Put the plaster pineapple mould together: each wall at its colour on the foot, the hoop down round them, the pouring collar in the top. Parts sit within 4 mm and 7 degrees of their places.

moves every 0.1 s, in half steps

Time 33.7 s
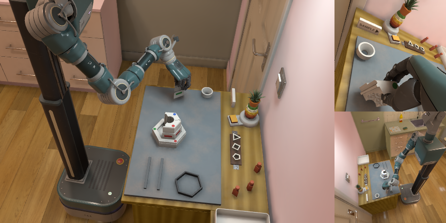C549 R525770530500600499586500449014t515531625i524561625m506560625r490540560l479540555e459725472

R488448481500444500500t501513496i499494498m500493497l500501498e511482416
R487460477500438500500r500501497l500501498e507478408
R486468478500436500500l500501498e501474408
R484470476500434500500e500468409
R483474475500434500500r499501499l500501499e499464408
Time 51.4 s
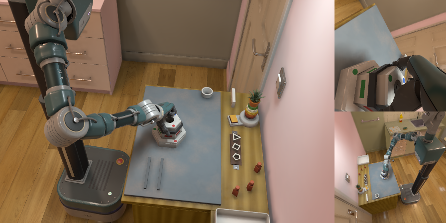C549 R511771473543590498510498599093t514494624i523602625m506602626r490541560l479540555e437688402

hold
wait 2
Rt501503501i500498501m500499500
R498500504t501500500i500500501m500500501
Rt500499500i500501500m500501500
R497496503t500499500m500502500
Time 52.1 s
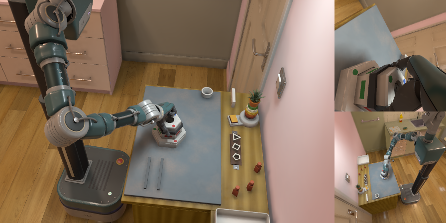C549 R511771473543590498510498599096t514491624i523605625m506602626r490541560l479540555e437688402

R497486503t500499500i500501500m500503500
R499474501t500499500i500502499m500503500
R499460501t501496499i500503499r500500502l500500502e499476490
R500450506t501497499i500501499
R510444523499500499500i501500500
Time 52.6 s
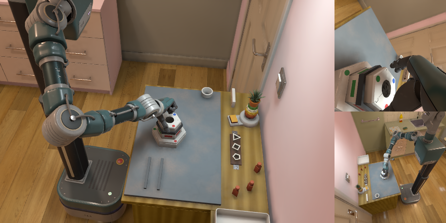C549 R512762473543590497510498599096t515488623i523606624m506606626r490541562l478540556e436684400

R524448545499500499500r500500502l500500502
R544468571499502496500m501501499
R557490588498504491500r500500502
R563506599498506489500i500499500r500500502l500499501
R563508602497508487500
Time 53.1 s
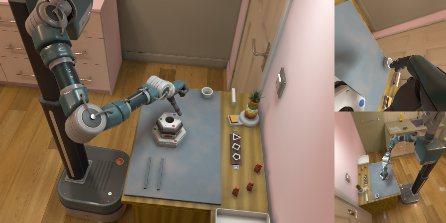C549 R524757490548588495513499599096t515488623i524606624m507607625r490541564l478540558e448693409

R562510600497508487500r500499501
R563510599498508486500r500499501l501500501
R563512599498508486500
R563514599497508487500
R563514599495508486500
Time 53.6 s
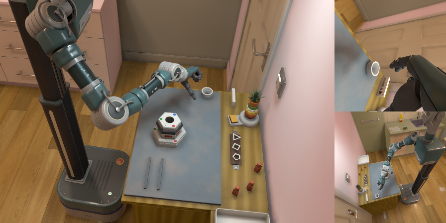C549 R542761518557581488520500598096t515488623i524606624m507607625r490540566l479539559e461708432

R564518596495508486500
R558534590497506487500
R549554577497506487500
R531568553496504490500
R515570529499502493500
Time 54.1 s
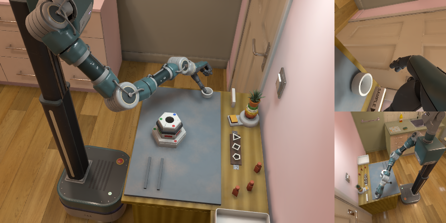C549 R555772536564575483526501597096t515488623i524606624m507607625r490540566l479539559e467717458

R505558509499502496500
R500540503
R499518501
hold
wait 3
R497500500
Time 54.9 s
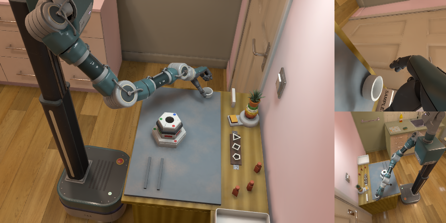C549 R555779537565574482526500596096t515488623i524606624m507607625r490540566l479539559e466719464

hold
hold
R499500501
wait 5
R499510501t500511502i500490502m500494501
R499522501t500516502i500485502m500488501
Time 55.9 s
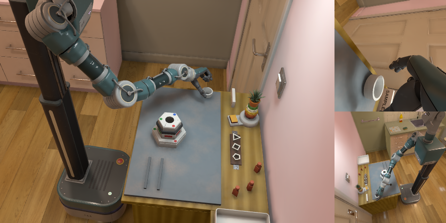C549 R556781536565574482526500596093t515493624i524600625m507603625r490540566l479539559e465720464

R499526501t500516501i500485501m500488500
R499524501t500510500i500491500m500489500
R500522500t500504500i500497500m500496500
R500518500i500498500m500495500
R499510501t500503500i499500500m500499500
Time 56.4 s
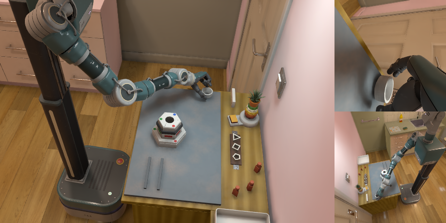C549 R556786536565574482526501596068t515506625i524587626m507590625r490540566l479539559e465720467

Rt500507500i500498500m500498500r500500499l500500499
Rt500499500i500501500r499500500l500499500
Rt500503500i500497500m500496500r500500499
Rt500501500i500498500m500497500r500500501l500500501
Rt500503500i500496500m500495500
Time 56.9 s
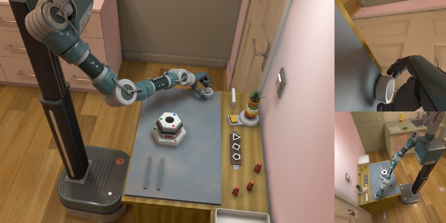C549 R556787536565574482526500596060t515511625i524585626m506586626r490540566l479539560e465721467

Rt500503500i500496500m500495500
Rt500503500i500496500m500495500
Rt500503500i500495500m500495500
Rt500503500i500495500m500495500
Rt500504500i500495500m500494500
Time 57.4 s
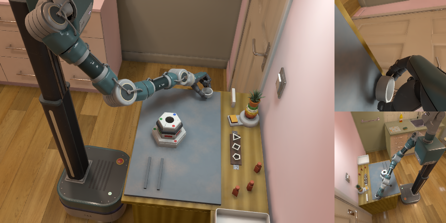C549 R556787536565574482526501596051t515514625i524579626m506579626r490540566l479539560e465721467

Rt500499500i500500499m500498500
Rt500504499i500499499m500499499r500500499l500500499
Rt500509499i500497500m500497499r500500497l500500497
Rt501513499i500494500m500495499l501500497
Rt501511499r500500497
R497496503t501512499i499492499m500493499r500500497l501501497
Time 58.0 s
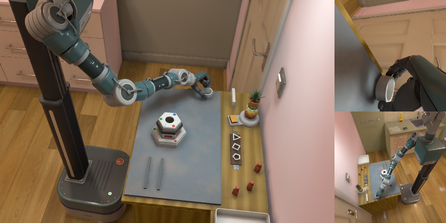C549 R556787536565574482526501596048t515515624i524578626m507578626r490540563l479539557e465721467

R497484503r500500497
R495470497r500500497l500500498
R483450478i499493499r500500497l500500498
R467440457
R451440436t500513498r500501497l500501498
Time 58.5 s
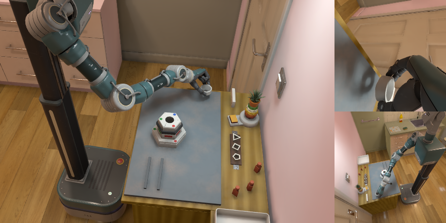C549 R553778532565574482526501596048t515514625i524577625m507577626r490540559l479540553e463720458

R441448424
R438456418
R437460420r499501499l500501499e455476401
R438462418500498500500
R438462418
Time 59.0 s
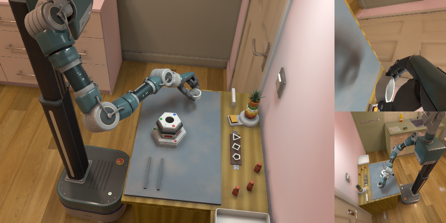C549 R538766511565574483526500597048t515515624i524577625m507577626r490541557l478542551e452716432

R438462418r500502499
R437460420
R437460420
R438462418
R440466420
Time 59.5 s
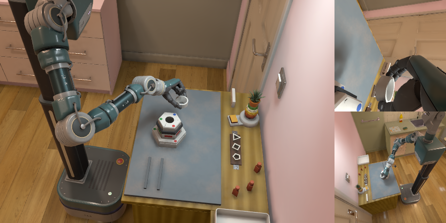C549 R523757492565574483525500597048t515515624i524577625m507577626r490543556l478542551e436704411

R442470423500498500500
R449488436
R461506449
R478518472
R491522490
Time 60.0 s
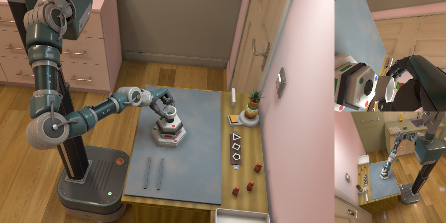C549 R511754474565574484525500597048t515515624i524577625m507577626r490543556l478542551e423692400

hold
R498506504
hold
hold
R499504501499502501500
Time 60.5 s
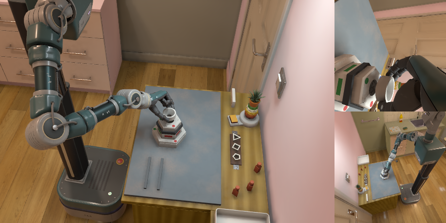C549 R511756474565574484525500597048t515515624i524577625m507577626r490543556l478542551e422693401

R500512500
R500514500
R500514500501500501500
R499512501
R499512501
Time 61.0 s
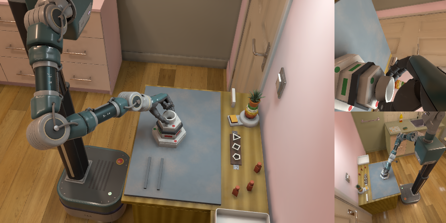C549 R511760473564575483526500597048t515515624i524577625m507577626r490543556l478542551e423694402

R497510503
R497510503
hold
hold
Rt502512498
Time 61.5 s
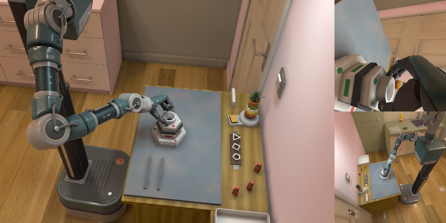C549 R511761473564575483525500597048t515515624i523577625m507577626r490543556l478542551e423695402

hold
Rt501509499i500495499m500496499
Rt500503500i500498500m500499500
R499500501t499500500i500501500m500501500
R499498501t499499500i500502500m500502500
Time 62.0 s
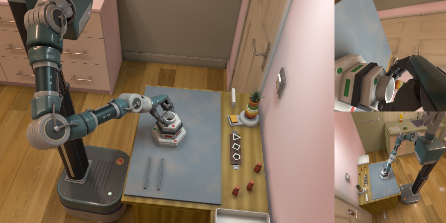C549 R511761473564575483525500597050t515513624i523578625m506578626r490543556l478542551e423695402

R499494501t500499500i500502500m500502500
R497484503t500498500i500503500m500502500
R496472504t500495500i500505500m500506500r500499501l500499501
R490456504t500490500i500510500m500511500r500499502l500500503
R479442503t500486500i500514500m500515500r500498506l500499504
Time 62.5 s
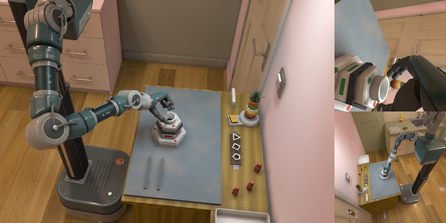C549 R510756473564575483526500597063t515508624i523585625m507585626r490542557l478541552e422692401

R456432504i500512500r500499504
R435434505r500499507l501497504
R430442506r500499505l501498503
R443452505r500499503l501499503
R461466505r500500501
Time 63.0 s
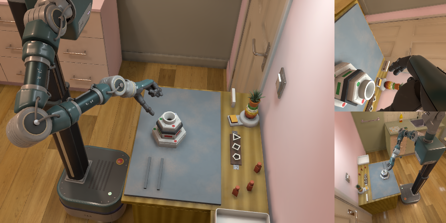C549 R496741474564575483526500597085t515497624i523597625m507596626r490540565l479539558e414681395

R474478504r500500501
R487490503l500500501
R494496502
hold
hold
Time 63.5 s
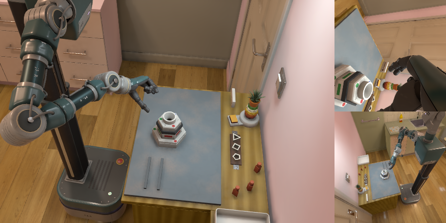C549 R493738474564575483526500597085t515497624i523597625m507596626r490540566l479539559e412678394

hold
hold
hold
hold
hold
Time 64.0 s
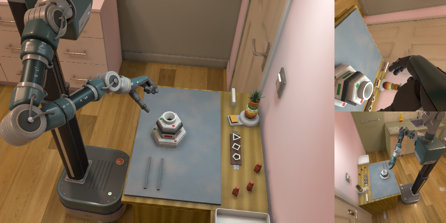C549 R493738474564575483526500597085t515497624i523597625m507596626r490540566l479539559e412678394

done
